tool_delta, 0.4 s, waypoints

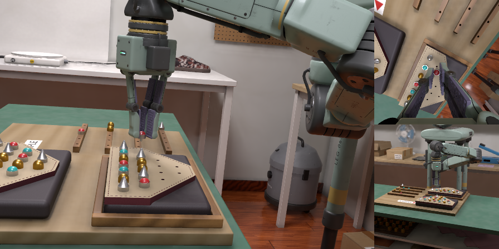R -63 157 677, 0 100 0, 81 0 59, 13. Camera 258, 2 21 98, 100 -9 0

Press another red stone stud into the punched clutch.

R500500527500500499487
